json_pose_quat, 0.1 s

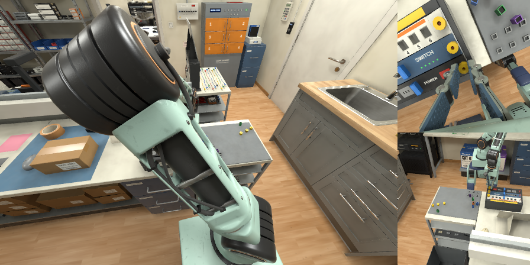R 424 76 138, 0 0 -100, -26 -97 0, 18. Base. Camera -2 118 677, 67 -14 -72, -21 -98 0
{"arm": {"position": [0.424, 0.076, 0.138], "rotation": [0.001, -0.991, 0.132, 0.002], "gripper": 0.018}, "base": [0.000, 0.000, 0.000]}

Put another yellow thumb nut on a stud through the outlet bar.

{"arm": {"gripper": 0.000}}
